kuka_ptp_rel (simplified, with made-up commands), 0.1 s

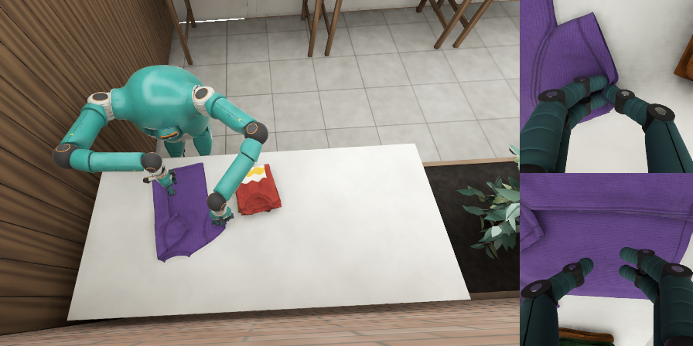R joints 134 36 -85 100 106 -81 -105, 429 59 887, 1 1 -100, -96 -28 -2, 30, tips 0 -24 145, 12 23 146, -12 23 147. L joints 121 75 -97 90 105 -72 -41, 576 276 817, 3 -6 -100, -18 98 -6, 0, tips 0 6 143, 12 -7 145, -12 -6 145. Torso joints 354. Base. Camera 899 471 1963, -43 -2 -90, 4 100 -4

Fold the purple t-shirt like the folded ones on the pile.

R: PTP_REL {A1 -0.07, A2 -0.69, A3 0.46, A4 0.48, A5 -0.14, A6 -0.30, A7 -2.22}
R: GRIP(29.1)
L: GRIP(0.5)
